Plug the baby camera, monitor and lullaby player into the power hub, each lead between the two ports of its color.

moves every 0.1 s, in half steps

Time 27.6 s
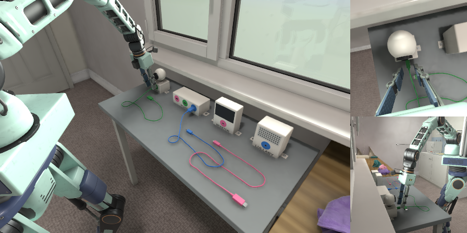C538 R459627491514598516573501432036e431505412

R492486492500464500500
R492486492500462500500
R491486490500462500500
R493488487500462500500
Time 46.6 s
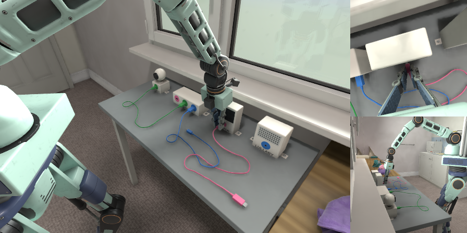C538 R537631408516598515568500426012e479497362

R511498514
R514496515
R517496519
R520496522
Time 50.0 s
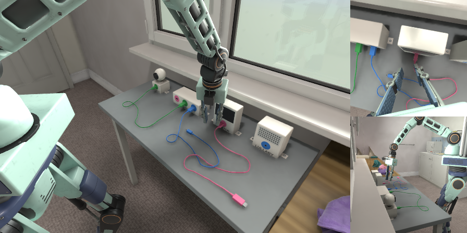C538 R529622405508598520595499468036e480490349

R475498500500464500500
R476500502500464500500
R476502502500464502500
R476502502500464502500
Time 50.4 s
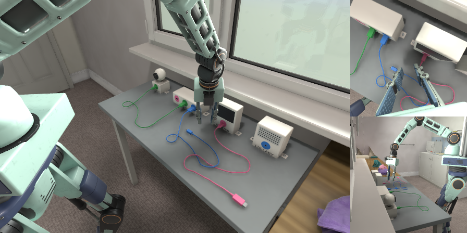C538 R523622405502598521600499495036e481491344

R476504504500466500500
R474506504500466500500
R475506506500464500500
R478506503500464500500
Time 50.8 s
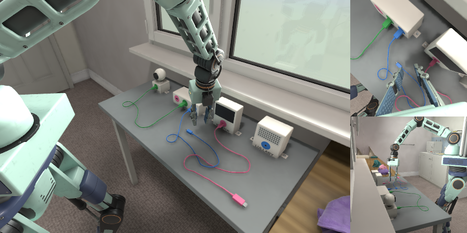C538 R519623406497598521598499518036e482493341

R476508504500464500500
R477510506500464500500
R479512505500464500500
R481512505500466500500
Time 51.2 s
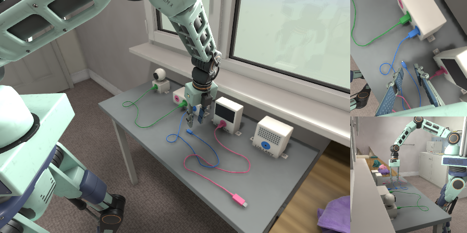C538 R514625407492598519590499544036e484496340

R480514503500464500500
R482514502500466500500
R484516502500474500500
R488514501500484500500
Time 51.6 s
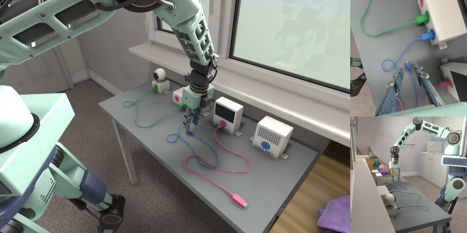C538 R509629408487598516576499565036e486500340

R494508501500492500500
hold
hold
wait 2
R500512500
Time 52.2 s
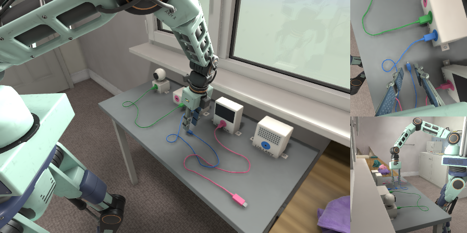C538 R509629408487598516574499567036e486501340

R500524500498498500500
R502534500
R502534500
R500528498
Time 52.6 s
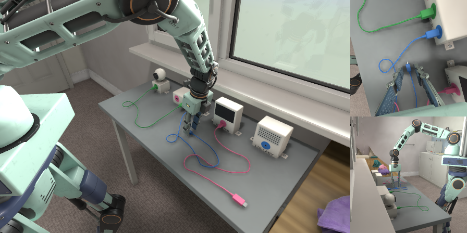C538 R509636407486598515574500567036e488506342

R500518500
R500510500500498500500
hold
hold
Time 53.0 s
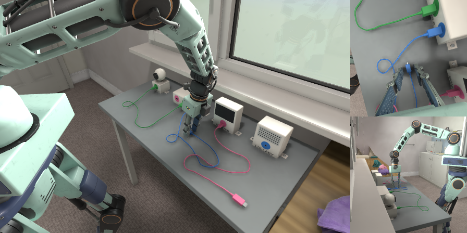C538 R509638407486598515573500568036e488507342

R500504500500500500490
R500504500500500500490
R500504500500500500490
R498504500500500500473
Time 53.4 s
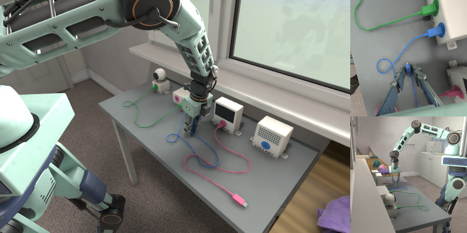C538 R509638408487598515573500568026e488507343

hold
hold
hold
hold
hold
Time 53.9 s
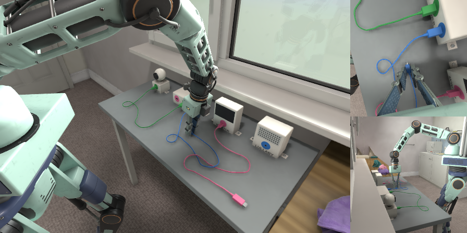C538 R509638408487598515573500568016e488507343

hold
hold
hold
hold
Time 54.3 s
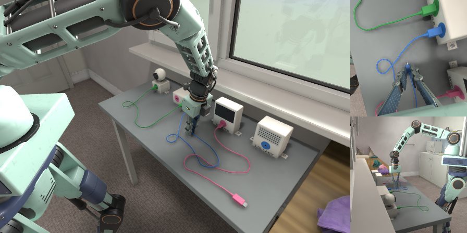C538 R509638408487598515573499568013e488507343

hold
R501490498500502502500
R506476499500508502500
R519454495500518500500e493472481
R532440495500526500500
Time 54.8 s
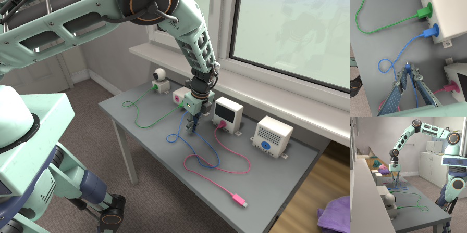C538 R511633407487598516578500563013e487504340

R551446488500532500500
R570464482500536500500
R583484468500538500500
R594494453500538500500
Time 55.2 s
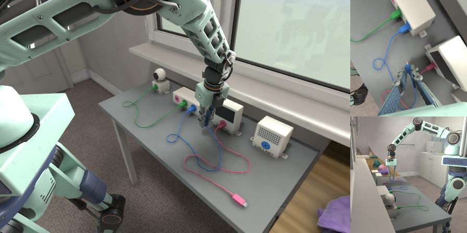C538 R525624403492598519591500540013e486501337

R593500441500538500500
R589502432500538500500
R583502425500538498500
R576502422500536498500
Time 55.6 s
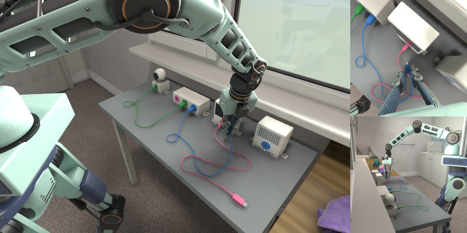C538 R544624388497598521599500513013e488506330

R569500428500536498500
R560502439500538498500
R549504454500538500500
R539506466498538500500
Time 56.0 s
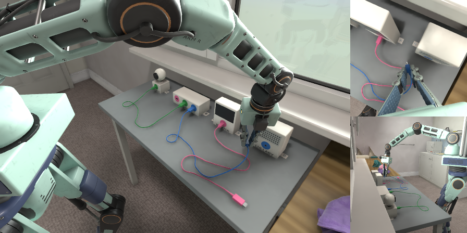C538 R558625375503598521599500485013e489509326

R531510476498538499500
R525512486500536498500
R520512491500536500500
R515512494498538500500
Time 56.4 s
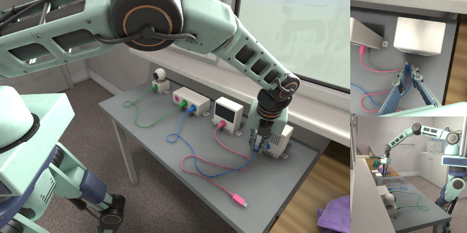C538 R563627371508598519592500461013e490511328

R512510499500538498500
R509508502500536498500
R506510501500534500500
R505510503500532500500
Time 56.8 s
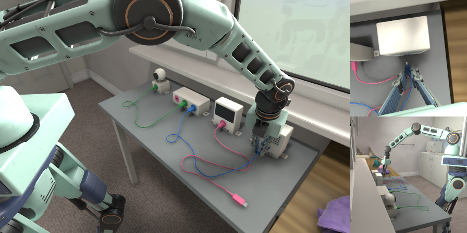C538 R566629371514598516576500434013e489510333

R505508503498522500500
R505506503498512500500
R502504501
hold
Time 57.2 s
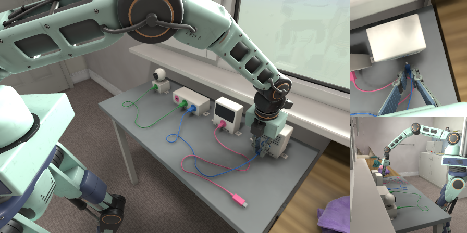C538 R567631371515598513567500426013e489511336

R499500502502500500500
hold
R500500500500500500500
hold
hold
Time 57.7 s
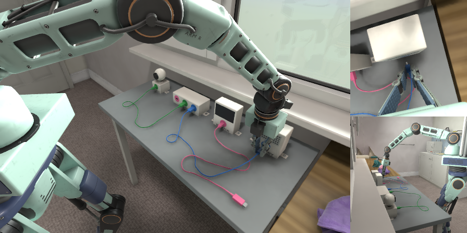C538 R567631372515598514567500426013e489511336

hold
R505500505
R511500510
R513500513
R516498515
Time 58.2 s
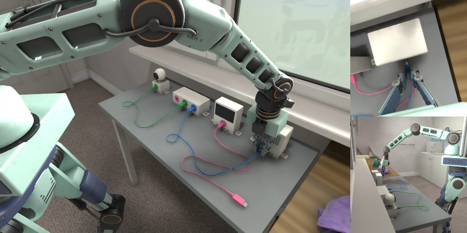C538 R568631373515598514567500426013e490513337

R514498515
R511498514
R513496513
R517496519
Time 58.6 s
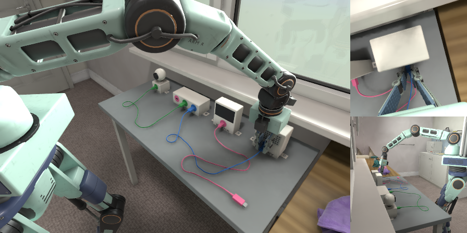C538 R571630375514598513567500426013e490516339

R518498523
R515498521
R515498521
hold
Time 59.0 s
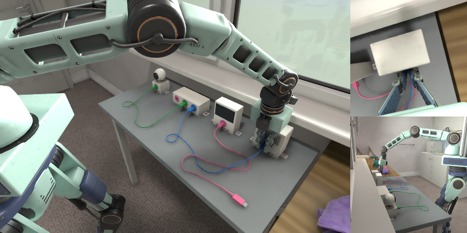C538 R571630376513598512567500426013e491519341

hold
R506500509
R498502500
R495502497
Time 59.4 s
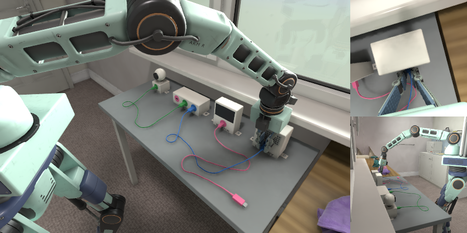C538 R571630376515598513567500426013e490517340

hold
hold
R498500500500500502523
R500500502
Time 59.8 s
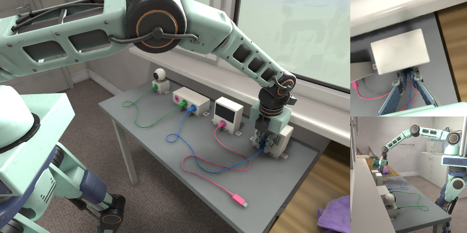C538 R571630376515598514567500426014e490516339

hold
hold
hold
hold
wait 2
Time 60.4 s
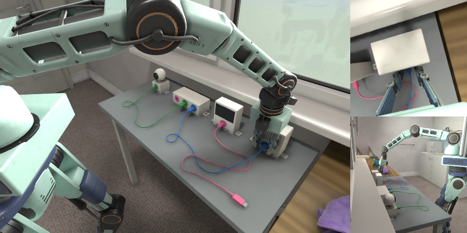C538 R571630376515598514567500426036e490517339

R495492495
R489484490
R484476483500504498500
R481474480500508500500
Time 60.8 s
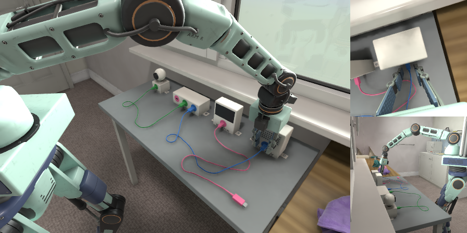C538 R569627374516598514566500425036e489511338

R478476474500518500500
R479482472500528500500
R477486473500534500500
R477488473500536500500
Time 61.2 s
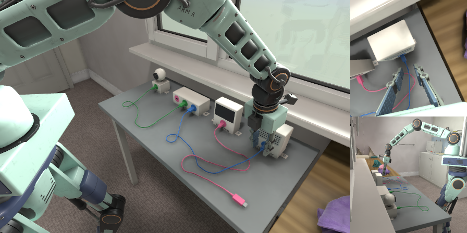C538 R565623369518598511554500416036e486501337

R476490469499536502500
R476494469499536502500
R476498469500536500500
R476498469500534500500
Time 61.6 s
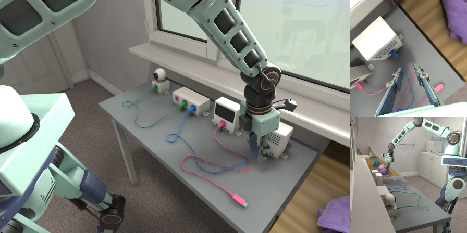C538 R559622362520598506526500403036e483494339

R476500467500536500500
R476502469500536500500
R478502468498536500500
R478502468499536502500
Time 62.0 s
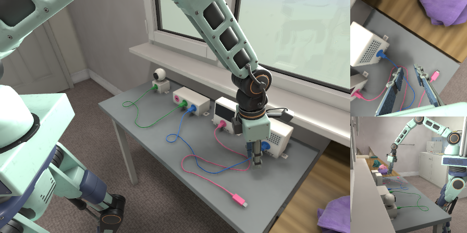C538 R554622354521598500499500400036e480489343

R478504468500534500500
R476506469500536500500
R476506467500536500500
R478506468498536500500
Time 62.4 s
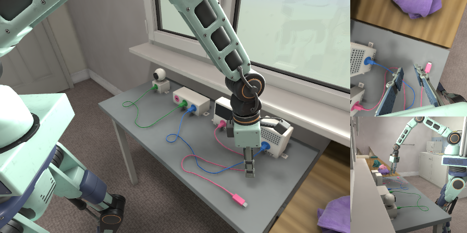C538 R550623348521598495475501403036e479487346

R478508466498536500500
R476510469500536500500
R476510469500536500500
R477512471500536500500
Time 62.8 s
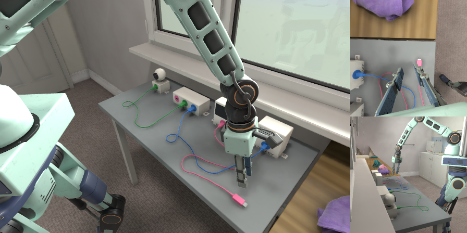C538 R545625341519598490450501413036e478487349

R479514470500536500500e504508507
R481516470498534500500e505510505
R482518475498526500500e505512505
R486516485500516500500e503510505
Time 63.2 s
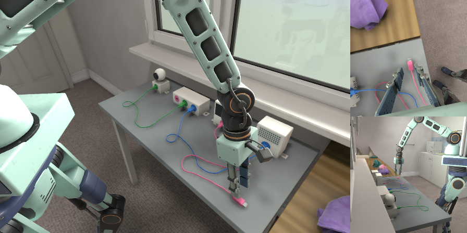C538 R540628335515598485428501430036e479489351

R494508491500508500500
R499502496
hold
hold
hold
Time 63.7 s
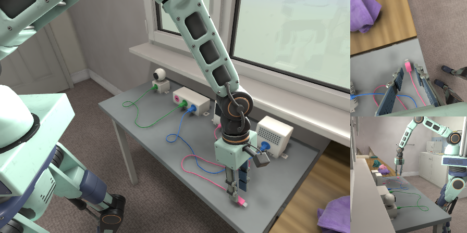C538 R539629333515598485426501433036e479489351

R500510502
R500522502
R502532501
R502534500
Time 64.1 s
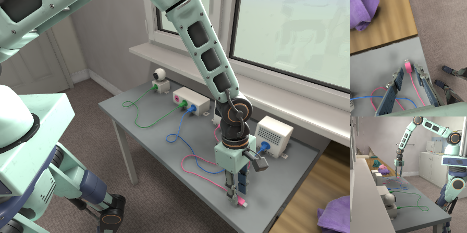C538 R540634333515598484426500433036e480493352

R500528500500498500500
R500518502
R500510500
hold
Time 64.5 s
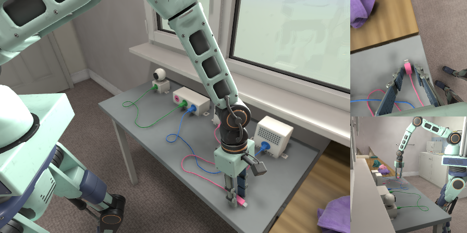C538 R540637333515598485426501432036e482496352

hold
R500504500500500500490
R500504500500500500490
R500504500500500500490
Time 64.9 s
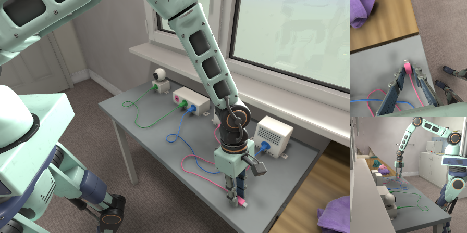C538 R539637333515598485426501432026e482496351

R500504500500500500490
R500504500500500500490
R500502500500500500481
hold
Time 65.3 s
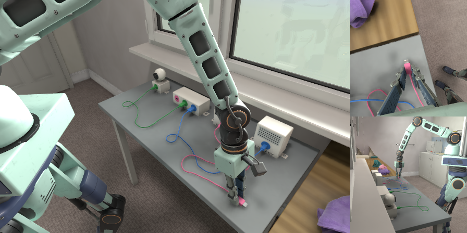C538 R540638334515598485426501432018e482496351

hold
hold
hold
R499492502500498500500
R496478507500494500500
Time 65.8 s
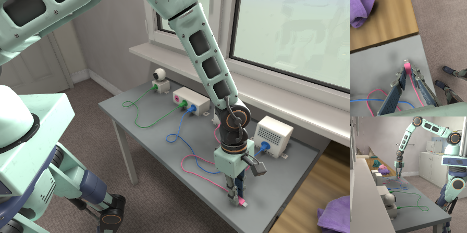C538 R539637334515598485427501432017e482495351

R489456521500484500500
R478444538500476500500
R467448561500470500500
R455462580499466502500
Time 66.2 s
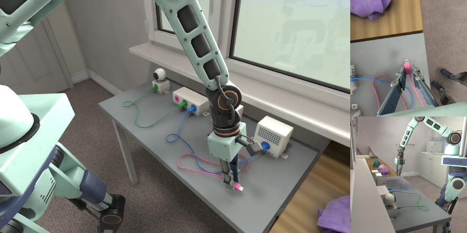C538 R535627342518598488439501421017e475484353

R450478592499466502500
R448488594500466500500
R447494597500466500500
R447498597500466502500
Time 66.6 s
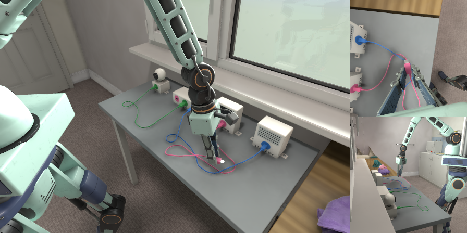C538 R523623363520598492462500408017e467478364

R448500594500466502500
R448500594500466500500
R446500595500466500500
R447500597500466500500
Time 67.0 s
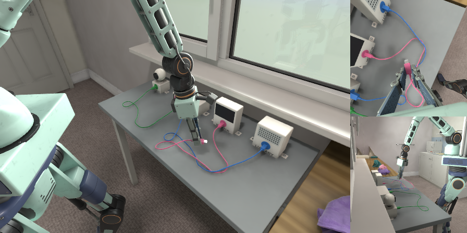C538 R512623384522598497487500401017e459477374

R447500597500466502500
R449500596500466502500
R448500594502466500500
R446502595502466500500
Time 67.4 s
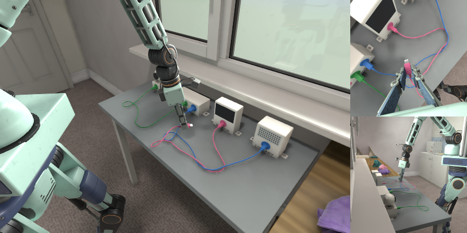C538 R500623405521598503513500401017e451477382

R446500595500466500500
R447500597500466500500
R449502598500466500500
R452504600500466500500
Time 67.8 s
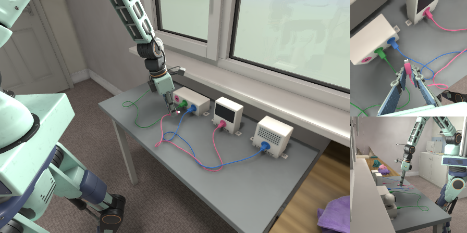C538 R490623423521598507535500406017e444479390

R460508600502466500500
R470512600502466501500
R490520589500468502500
R509526572500472500500
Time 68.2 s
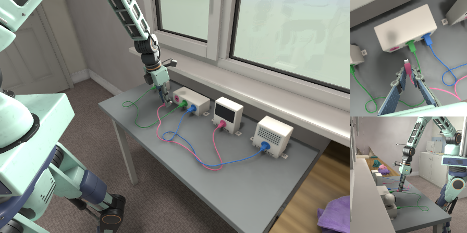C538 R482626447517598512560499420017e443486397

R517522545502480500500
R516516525502488500500
R511508510
hold
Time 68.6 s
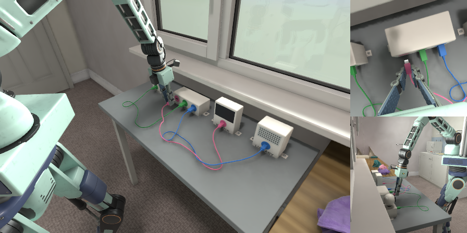C538 R485630454516598514568499426017e447492398

R500498502
hold
hold
hold
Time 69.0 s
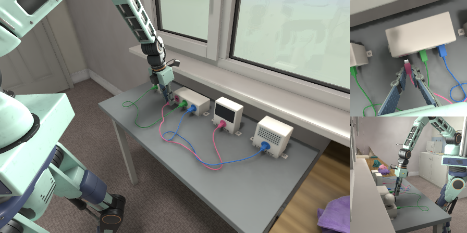C538 R485630454516598514568499426017e447492398

R503500505
R509500512
R512500516
R511500514
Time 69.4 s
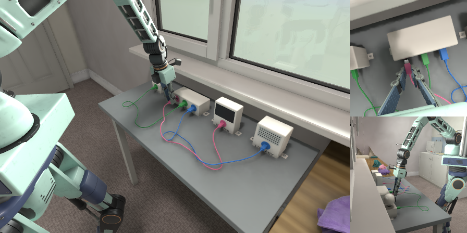C538 R487630456516598514568499426017e448493398

R513498513
R515496513
R517496512
R520496514
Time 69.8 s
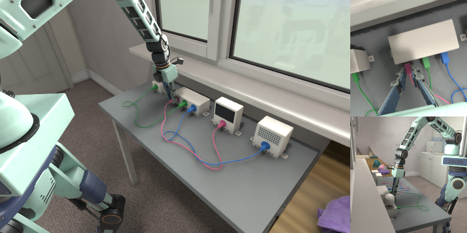C538 R489630458515598513568499426017e450495398

R521496518
R523496519
R521496518
hold
hold
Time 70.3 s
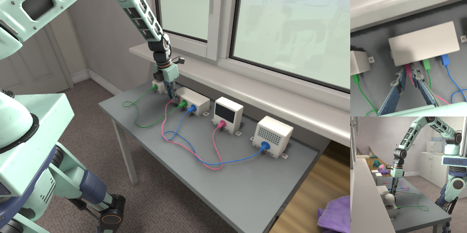C538 R490630459515598512568499427017e451497398

R508498506
R500500498
R497500497
R497500497
